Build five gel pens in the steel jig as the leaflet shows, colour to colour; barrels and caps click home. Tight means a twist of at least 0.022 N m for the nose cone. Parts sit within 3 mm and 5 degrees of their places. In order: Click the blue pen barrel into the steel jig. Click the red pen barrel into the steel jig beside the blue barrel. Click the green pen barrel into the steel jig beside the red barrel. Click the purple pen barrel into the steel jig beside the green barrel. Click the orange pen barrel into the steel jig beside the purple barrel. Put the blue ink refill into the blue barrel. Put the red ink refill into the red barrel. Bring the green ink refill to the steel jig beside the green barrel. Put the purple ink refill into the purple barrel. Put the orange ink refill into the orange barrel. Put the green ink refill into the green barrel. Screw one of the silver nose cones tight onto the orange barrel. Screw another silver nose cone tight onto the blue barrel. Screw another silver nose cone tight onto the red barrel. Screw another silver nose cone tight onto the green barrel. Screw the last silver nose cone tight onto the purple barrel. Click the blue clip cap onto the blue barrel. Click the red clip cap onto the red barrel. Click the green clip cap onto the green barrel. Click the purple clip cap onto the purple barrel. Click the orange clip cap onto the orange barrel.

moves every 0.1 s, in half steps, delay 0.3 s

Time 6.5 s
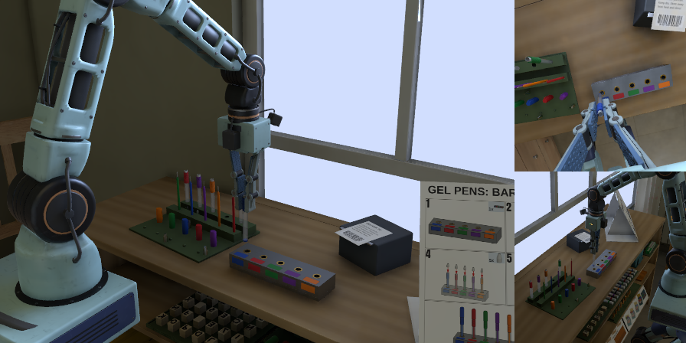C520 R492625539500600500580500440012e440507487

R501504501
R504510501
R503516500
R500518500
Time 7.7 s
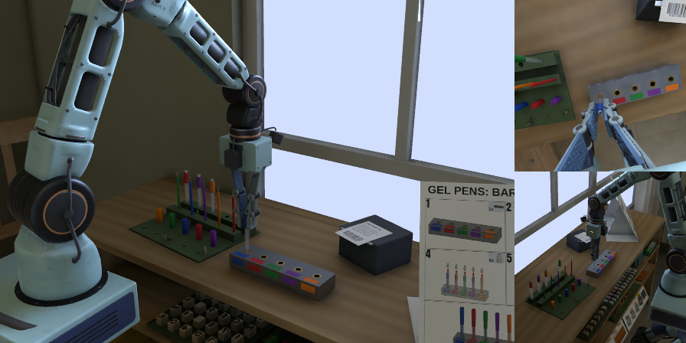C520 R493633539500600500580500440012e444509490

R499530499
hold
hold
R499514499
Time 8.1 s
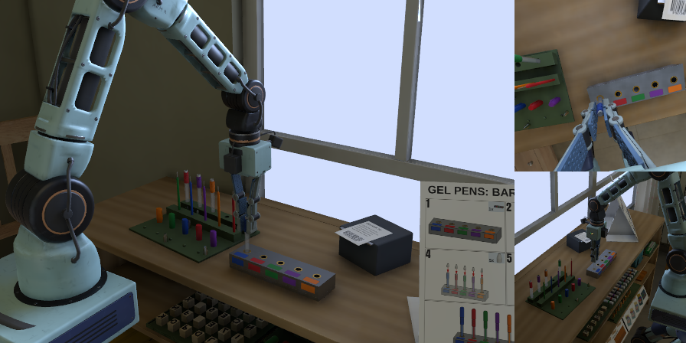C520 R492635539501600500580500440012e444509491

R500500500
R500498500
R500496500500500500511
hold
hold
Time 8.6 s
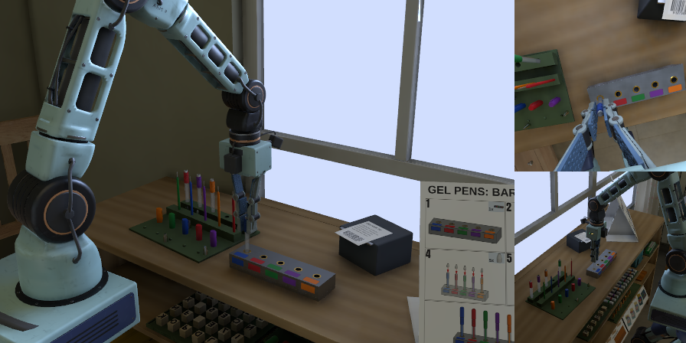C520 R493635539500600500580500440012e444510491

R500500500
R500498500
R500488500
R500472500
R499450501
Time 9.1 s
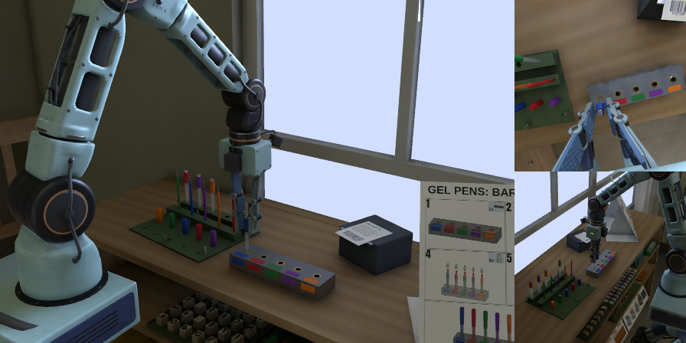C520 R492635539500600500580500440023e444509491

R495436509
R484440529
R473452552499502501500
R460470575
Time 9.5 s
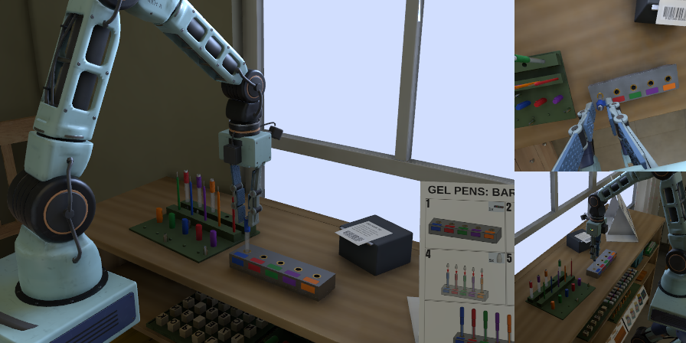C520 R492629539501600500580500440023e441508488

R450482590500502500500
R446492595500504500500
R446496595
R447500596501504501500
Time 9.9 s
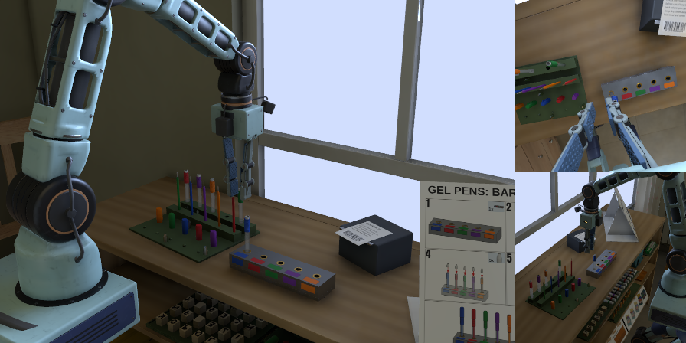C520 R487618549500600500579500439023e438507489

R447500596503504500500
R447500596503504500500
R447500596
R446502598500504500500
